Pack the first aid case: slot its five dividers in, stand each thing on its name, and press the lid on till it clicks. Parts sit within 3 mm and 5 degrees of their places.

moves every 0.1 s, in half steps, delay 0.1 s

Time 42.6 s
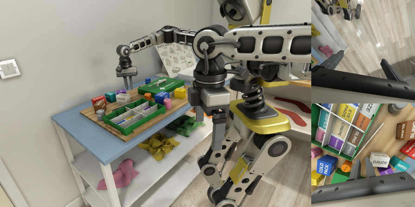C526 R448600496500600500402500522015e510533531 L523573343500600500510500401110e587520309

R466506464500592500500
R470510467500584500500
R477524475501564502500
R486536486501540502500
R493534494500518500500
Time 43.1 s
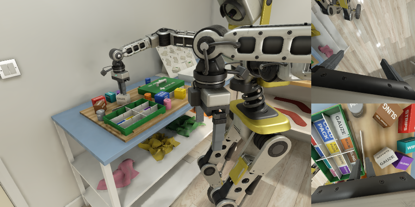C526 R441604489500600500436500577015e504536521 L523573343500600500510500401110e587520309

R499524498
R500512500
hold
hold
hold
R499514503500504500500
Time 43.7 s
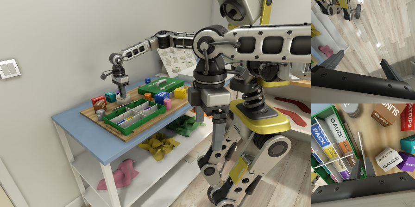C526 R441608489501600500438500578015e504538520 L523573343500600500510500401110e587520309

R499530503500506500500
R499546503500506500500
R498552501501506502500
R500552500
R500546500
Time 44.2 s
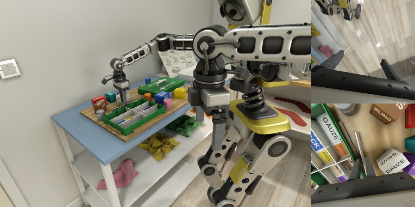C526 R440618489500600501442500581015e503543519 L523573343500600500510500401110e587520309

R500534500
R501520502
R500508500
hold
hold
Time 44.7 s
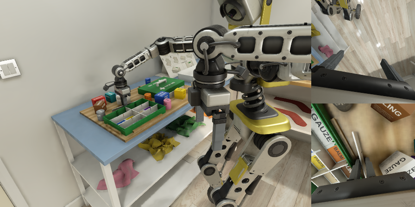C526 R441624489500600500442500581015e502546518 L523573343500600500510500401110e587520309

R500500500500500500485
hold
hold
hold
hold
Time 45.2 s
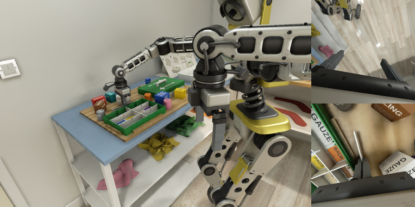C526 R441624489500600501442500581002e502546518 L523573343500600500510500401110e587520309

hold
R500480500
R500456500
R498434501
R499424498499502498500e507456506
R502420488499512498500
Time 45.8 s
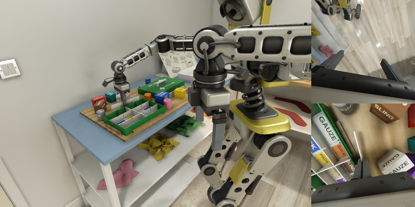C526 R440614489500600500442500581002e503539520 L523573343500600500510500401110e587519309

R506426476500526500500
R510448455500552500500
R513470439500574500500
R514490428500586500500
R517498424500592500500
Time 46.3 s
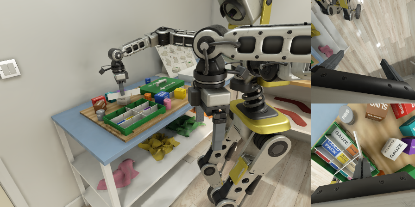C526 R443600479500600500482500598002e503532515 L523573343500600500510500401110e587519309

R517502424500594500500
R516504425500592500500e491488454
R514516432500584500500e491494454
R513528441500572500500e491504461
R508540465498544501500e492512475
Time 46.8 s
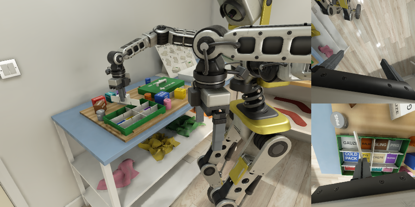C526 R447602459500600501558500581002e500531504 L523573343500600500510500401110e587520310

R503546486498518501500e492520486
R500540500
R500524500
R500510500500500500500
R500502500
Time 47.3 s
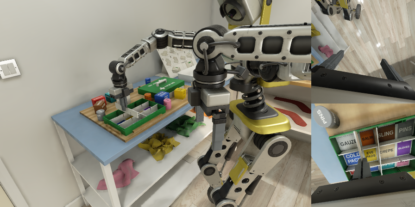C526 R448611456500600500569500572002e499534502 L523573343500600500510500401110e587520309

hold
hold
R500504500496500495500
R500508500493502492500
R500512500
R501512502
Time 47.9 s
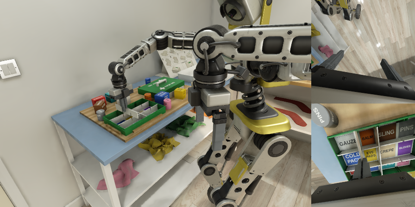C526 R448613456503600497570500572002e499536502 L523573343500600500510500401110e587520309

R501510502
R497510503
R496512501
R498514501
R500518500503500503500
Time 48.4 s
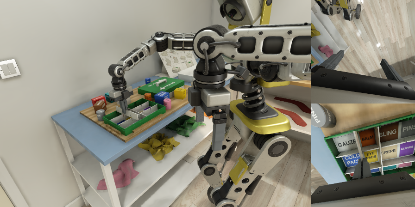C526 R447615456504600496570500572002e498538502 L523573343500600500510500401110e587520309

R502520499507500506500
R502522499507500506500
R502524499
R500524500
R501522502
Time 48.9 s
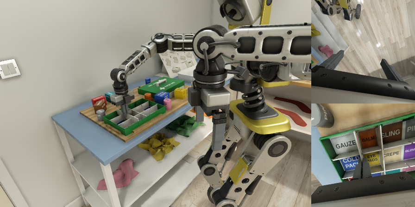C526 R448621456500600500570500572002e498540500 L523573343500600500510500401110e587520309

R500514500
hold
hold
hold
R501502502500500500513
hold
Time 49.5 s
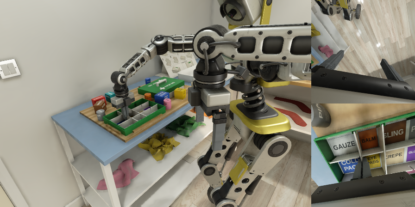C526 R447623456500600500570500572002e498541500 L523573343500600500510500401110e587520309

R500502500
hold
hold
hold
R500478500
R500454500
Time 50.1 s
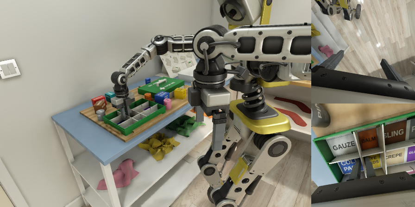C526 R448623456500600500570500572015e498540500 L523573343500600500510500401110e587520309

R500432500
R503424503500498500500
R518422519500488500500
R538430541500476500500
R561452566500462500500
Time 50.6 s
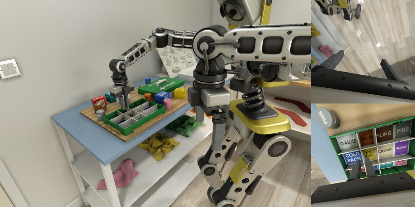C526 R450605459500600500565500576015e501529509 L523573343500600500510500401110e587520309

R575474582500450500500
R585490591501444497500
R589496594501444497503
R590500598499442498500e578502605
R590502598499442498500e589510600
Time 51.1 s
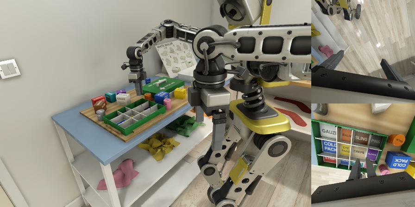C526 R471599481500600500524500597018e518525538 L523573343500600500510500401110e587520309

R592502597501442497500e598530597
R592502597502442499500e610554592
R590502598502442499500
R591502600502442499500
R590502598501442497500
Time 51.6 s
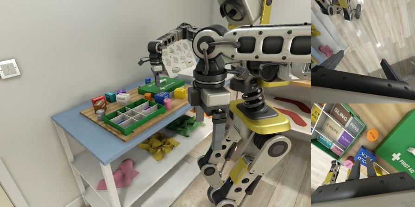C526 R495599507499600500471500596018e549538561 L523573343500600500510500401110e587520309

R589502596501442497500
R584508592501446497500
R576514584502452499500e626578491
R554526560502464499500e592548487
R531536535501478497500e553514492
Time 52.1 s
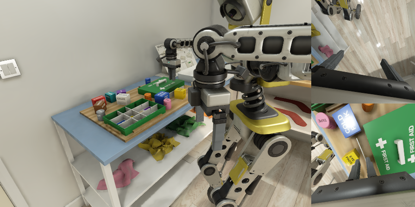C526 R517601530499600500430500572018e582558563 L523573343500600500510500401110e587520309

R514534518e523494498
R505524507
R501512502
hold
hold
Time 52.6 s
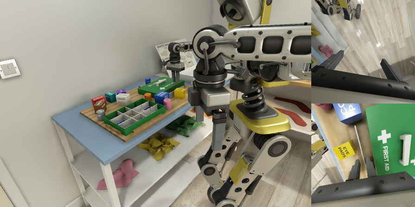C526 R520607533500600500426500567018e585557563 L523573343500600500510500401110e587519309

R500514500
R503532501
R504546500
R502552499
R500550500
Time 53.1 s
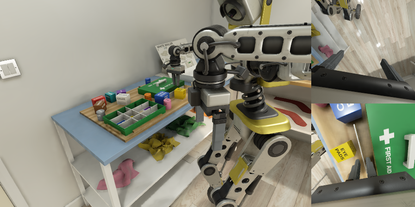C526 R520615533500600500426500567018e585556563 L523573343500600500510500401110e587520309

R500544500
R500534500e493484505
R500520500e491484504
R500510500e494490502
R500502500
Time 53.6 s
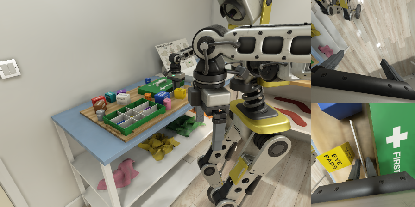C526 R520624533500600500426500567018e583553563 L523573343500600500510500401110e587520310

hold
R500500500500500500482
hold
hold
hold
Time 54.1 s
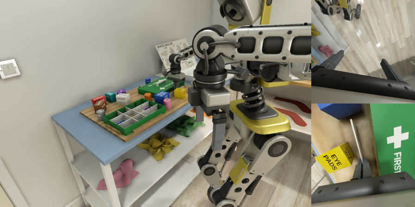C526 R520624533500600500426500567002e583553563 L523573343500600500510500401110e587520309

hold
hold
R500478500
R500454500
R500432500
R497420497500502500500
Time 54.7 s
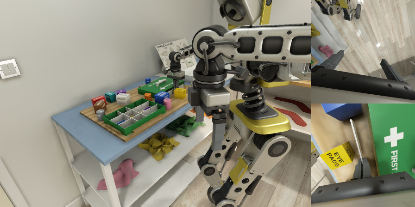C526 R520618533500600500426500567002e585553563 L523573343500600500510500401110e587520310

R487420484500512500500e482504503
R473430465500528500500
R451452440500548500500
R430474416500566500500
R418490401500580500500
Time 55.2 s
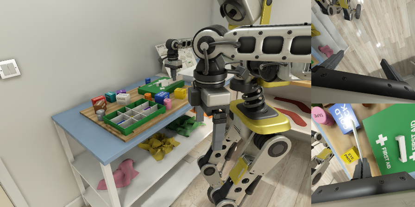C526 R512600524500600500446500584002e567548565 L523573343500600500510500401110e587520310

R416498396498586501500
R415502394498586501500
R413502394498586501500e363452436
R413502394498586501500e375458423
R415504398501584502500e389470415
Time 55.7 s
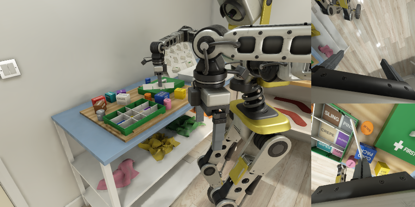C526 R490600496501600500520500598002e529534551 L523573343500600500510500401110e587520310

R423514408501578502500e406486415
R434524421499566503500e427498424
R459540450499542503500
R481550479498518501500
R493542498498506501500
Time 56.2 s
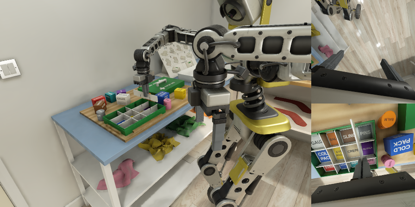C526 R474606476500600501568499573002e512534534 L523573343500600500510500401110e587520309

R499528503
hold
R501504502
hold
hold
R500504500497500497500
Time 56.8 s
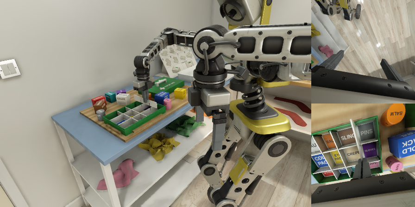C526 R474611476500600500569500572002e512536534 L523573343500600500510500401110e587520309

R502508499493500494500
R502510499495500493500
R502510499
R498510501
R497510503
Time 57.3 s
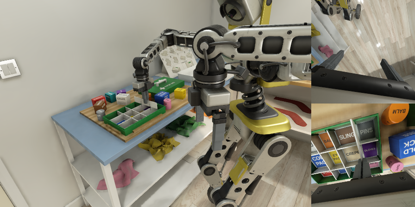C526 R474613476504600497569500572002e512538534 L523573343500600500510500401110e587520309

R497510503
R498514501501500502500
R498520501504500505500
R500522500505500507500
R502524499504500505500
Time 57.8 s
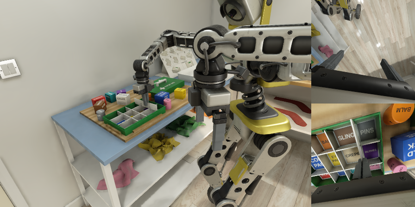C526 R474617476502600498569500572002e511539534 L523573343500600500510500401110e587520309

R502526499
R500526500
R500520500
R500512500
hold
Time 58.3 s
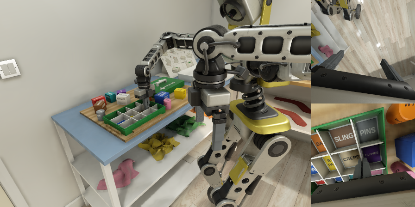C526 R474623476500600500569500572002e510542533 L523573343500600500510500401110e587520310

hold
R501502502500500500513
hold
R500502500
hold
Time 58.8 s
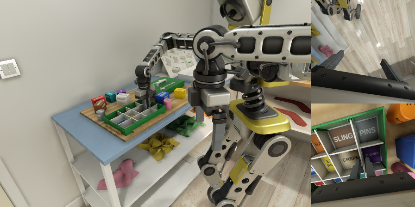C526 R474624476500600500569500572015e510542533 L523573343500600500510500401110e587520310

hold
hold
R500480500
R500458500
R500438500e506466504
R499428503503500501503
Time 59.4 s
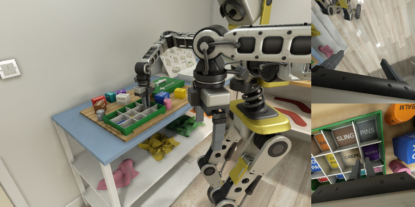C526 R474616476500600499569500572015e511538534 L523573343500600500510500401110e587520309

R487424516503492501500
R473430536503482503515
R455446561504470505500
R439466580506460509517
R429484593506452510500
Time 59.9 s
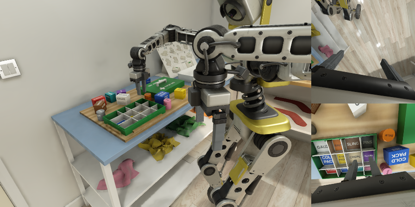C526 R465600488496600502553500585050e516532538 L523573343500600500510500401110e587520309

R425494598506448510511
R423500599504448511500
R421502600503448514500
R422502597501448514500
R424502597501448513500e497508497
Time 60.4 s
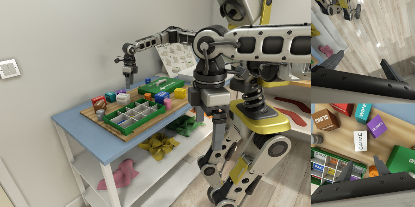C526 R445599514484599501509501600061e519536543 L523573343500600500510500401110e587520309

R429506588501450513500e487514490
R438512576501456513500e481520484
R458526551501472508500e485524484
R476534527500484504500
R490532508
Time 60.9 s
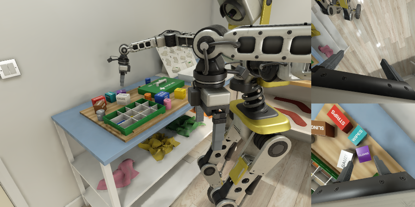C526 R431604532477597494477500597061e515541539 L523573343500600500510500401110e587519309

R496522501501498502500
R499510498
hold
hold
R499516498500498500500
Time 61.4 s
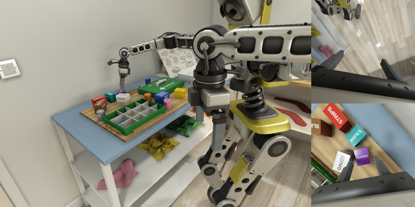C526 R431607532477597494476500597061e515543539 L523573343500600500510500401110e587520309

R501532497
R501542497
R500544500
R500536500
R500522500
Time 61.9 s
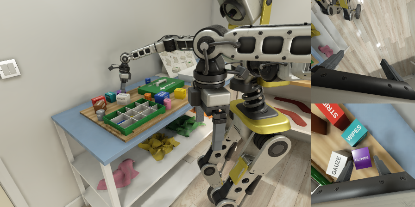C526 R431617532477597494475500597061e514547537 L523573343500600500510500401110e587520309

R500510500
hold
hold
R500498500500500500484
hold
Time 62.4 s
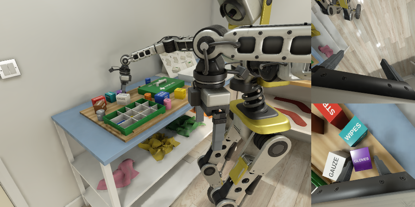C526 R431618532477597494475500597056e514548537 L523573343500600500510500401110e587519309

hold
hold
R500500500
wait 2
R500480500
R500456500
R500432500
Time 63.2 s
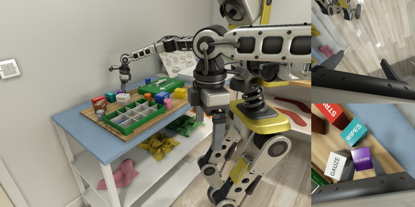C526 R431613532477597494475500597047e514546538 L523573343500600500510500401110e587519309

R504420499
R513420489500506500500
R526428473500516500500
R549450449500530500500
R569472425500544500500e536470531
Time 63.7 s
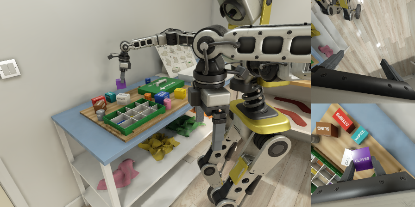C526 R437595526476597497486500599047e520537544 L523573343500600500510500401110e587519309

R584490413499552498500e530472522
R588498407499556498500e520480513
R589502405499556498500
R591502404500556500500
R592504406500556500500
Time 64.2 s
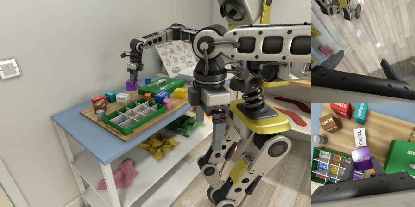C526 R460593501477597509535500594047e524532546 L523573343500600500510500401110e587519309

R588506407499554498500
R580516415499550498500e462486459
R569528430499542498500e466490462
R541542458497526499500
R517550483
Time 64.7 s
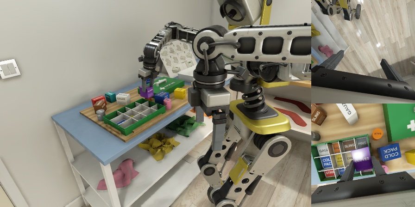C526 R478599482482597517568500573047e516530538 L523573343500600500510500401110e587520310

R503540497
R500526500500500500500
R500512500
R500504500
hold
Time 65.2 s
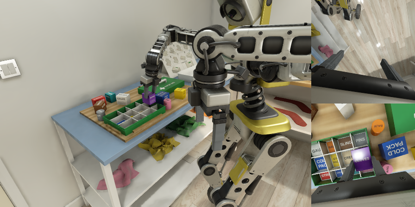C526 R479605482482597517569500572047e515533537 L523573343500600500510500401110e587520310

hold
R499506498
R497514497
R497524499
R500530500
R500536500
R501536502
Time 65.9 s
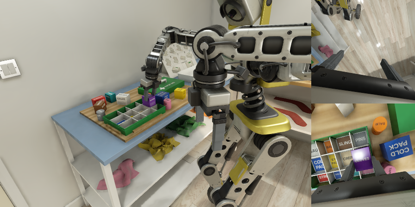C526 R478611482482597517569500572047e513536536 L523573343500600500510500401110e587520310

R503530501
R502522499
R500512500
hold
hold
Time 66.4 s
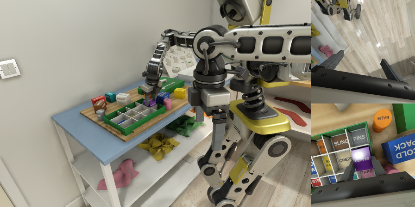C526 R479617482482597517569500572047e513538536 L523573343500600500510500401110e587520310

R500500500500500500511
hold
hold
hold
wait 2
R500482500
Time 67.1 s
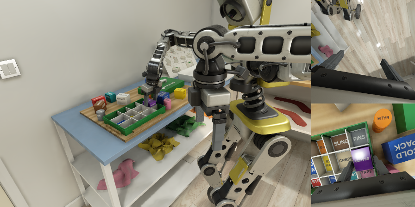C526 R479617482482597517569500572058e513538536 L523573343500600500510500401110e587520310

R500462500e506478504
R507442502499500498500e513466512
R519432503496500495500
R548438507489500489500
R578456512484500482500
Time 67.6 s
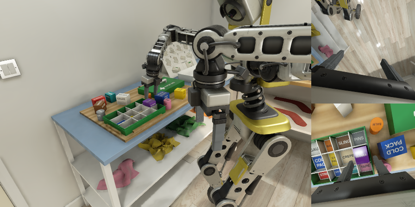C526 R484603482486598513569500572058e518532540 L523573343500600500510500401110e587520310

R597484518481500479500
R596506516481500479500
R566526510488502485500
R532536505494502491500
R509532501499500496500
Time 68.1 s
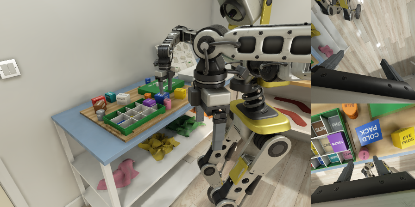C526 R503605486500600500570500572058e529537551 L523573343500600500510500401110e587520309

R502522499
hold
R500504500
hold
hold
R500514500e497498497
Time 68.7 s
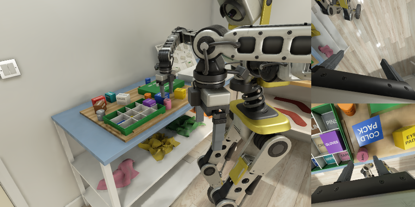C526 R503608485500600500569500572058e529538551 L523573343500600500510500401110e587520309

R499530498
R497542499
R500544500
R501536502
R500522500
